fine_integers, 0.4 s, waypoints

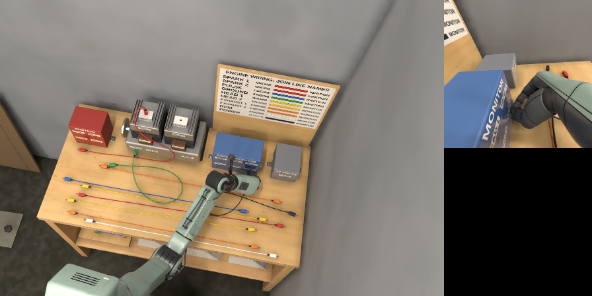R 776 -240 51, 63 9 -77, -7 -98 -18, 0, tips 17 43 148, 22 69 151, 8 54 76, -14 52 67. Base. Camera 35 -247 1746, 43 8 -90, 30 -95 6
77602,-23994,5083,-28244,1943,-9934,0,1725,4314,14791,2242,6852,15051,840,5430,7586,-1362,5179,6739,0,0,0

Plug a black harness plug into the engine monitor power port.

77576,-23886,5090,-28213,1885,-9929,0,2558,7762,13261,2854,3241,13143,839,5427,7550,-1358,5234,6668,-23,0,-10
